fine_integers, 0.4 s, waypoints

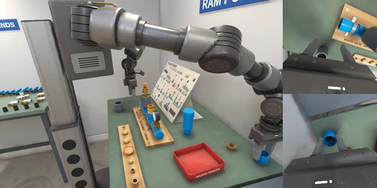R 604 -493 28, 0 0 -100, -99 10 0, 39. L 263 112 102, 0 0 -100, -1 -100 0, 74. Base. Camera 60 -794 491, 26 89 -38, 95 -31 -6
60377,-49309,2828,-21050,23288,36,3922,26344,11219,10238,-31385,86,38,7417,0,0,0

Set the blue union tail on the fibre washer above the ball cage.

54885,-42496,11274,-21946,22442,29,3595,26316,11228,10251,-31385,87,31,7416,0,0,1
